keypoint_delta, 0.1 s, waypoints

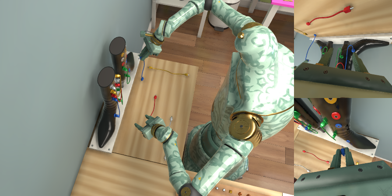R -6 1243 930, -54 82 -20, -34 1 94, 14. L -3 1324 593, -54 57 61, -75 0 -67, 60. Base. Camera 1459, 1 88 48, 100 -2 0

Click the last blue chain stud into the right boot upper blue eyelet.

R499484506498499508505499481 L514506557502502499501500500 B500500500
